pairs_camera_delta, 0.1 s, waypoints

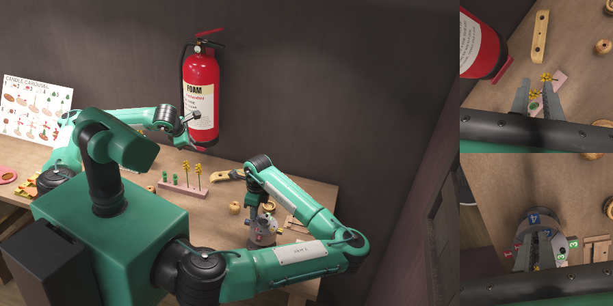R 84 216 1328, -2 82 58, 34 -54 77, 8. L -143 -31 1447, 35 42 83, 17 85 -50, 19. Base. Camera 1085, 3 -82 -58

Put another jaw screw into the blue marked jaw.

R: position x=+1 y=+5 z=+4 rotation rx=+0.2 ry=+0.2 rz=+0.3 grip=-8 | L: position x=+0 y=+0 z=+0 | base forward=+0 left=+0 turn_left=+0.0
